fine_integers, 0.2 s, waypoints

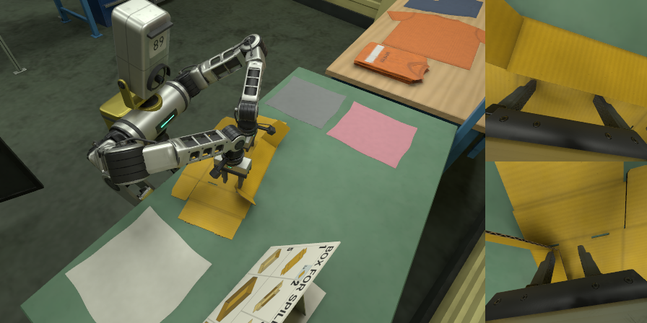R 404 -59 864, -1 0 -100, -100 -8 1, 44. L 377 102 835, 1 0 -100, 13 -99 0, 110. Base. Camera 674 -552 1622, -28 59 -76, 89 45 2
40356,-5916,86389,23033,-21326,-111,4438,37671,10177,83481,31348,1991,92,10957,0,0,0

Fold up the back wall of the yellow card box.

40242,-5915,85488,22925,-21175,-333,4386,37807,10352,82210,31270,2012,59,11000,-12,-3,-1
